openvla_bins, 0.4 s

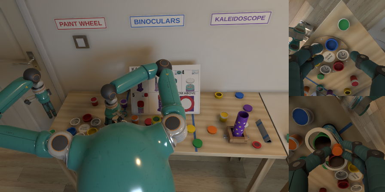R -150 151 1128, 5 73 68, -66 53 -52, 19, tips 0 -19 145, 12 17 147, -12 17 147. L -496 83 1132, 7 75 66, -59 -50 63, 50, tips 0 34 145, 12 -33 146, -12 -33 147. Base. Camera 984, -7 -74 -67

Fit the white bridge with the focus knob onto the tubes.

128 128 128 128 128 128 132 128 115 128 128 142 128 128 142 128 128 128 128 128 128 128 103 128 128 128 128 128 128 128 128 128 128 128 128
